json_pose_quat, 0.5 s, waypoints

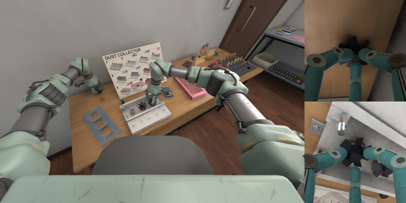R 536 0 56, -3 13 -99, -49 86 13, 30, tips 0 -23 147, 20 11 147, -20 11 147. L 655 426 23, 12 7 -99, 38 92 11, 12, tips 0 15 146, 11 -5 145, -12 -6 145. Base. Head 0 52. Camera 102 1 591, 61 0 -79, 0 -100 0
{"right": {"position": [0.536, 0.000, 0.056], "rotation": [0.000, 0.256, -0.964, -0.066], "gripper": 0.030, "thumb": [0.000, -0.023, 0.147], "index": [0.020, 0.011, 0.147], "middle": [-0.020, 0.011, 0.147]}, "left": {"position": [0.655, 0.426, 0.023], "rotation": [0.051, 0.196, 0.978, 0.048], "gripper": 0.012, "thumb": [0.000, 0.015, 0.146], "index": [0.011, -0.005, 0.145], "middle": [-0.012, -0.006, 0.145]}, "base": [0.000, 0.000, 0.000], "head": [-0.001, 0.905]}

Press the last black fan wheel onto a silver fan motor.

{"right": {"position": [0.541, -0.016, 0.116], "rotation": [-0.005, 0.351, -0.935, -0.047], "gripper": 0.017, "thumb": [0.000, -0.016, 0.144], "index": [0.011, 0.006, 0.143], "middle": [-0.011, 0.006, 0.143]}, "left": {"position": [0.625, 0.399, 0.072], "rotation": [0.050, 0.275, 0.959, 0.042], "gripper": 0.000, "thumb": [0.000, 0.004, 0.141], "index": [-0.002, 0.001, 0.138], "middle": [0.003, 0.002, 0.137]}}
